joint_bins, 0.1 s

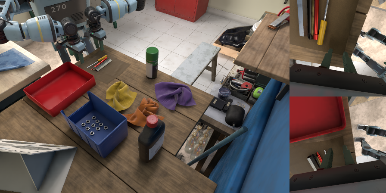R joints 113 30 -99 113 -98 81 -23, 431 -97 46, 0 -1 -100, -96 -29 0, 29. L joints 102 25 -89 118 75 -92 20, 384 54 45, 1 0 -100, -95 -30 -1, 31. Torso joints 402. Base. Camera 1390 -309 750, -54 38 -75, 58 81 -1

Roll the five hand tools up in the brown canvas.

126 128 127 127 125 126 128 67 126 128 127 127 126 129 128 65 128 128 128 128
